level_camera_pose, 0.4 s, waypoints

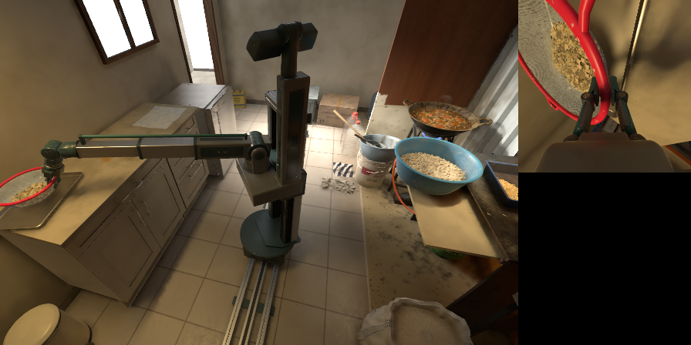R -1068 762 830, -52 85 -7, 84 52 11, 15. Base. Camera 1053, -3 66 75, 100 5 0
R233691458448585493584552511015 B500500500

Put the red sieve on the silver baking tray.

R233697458447585492584553511000
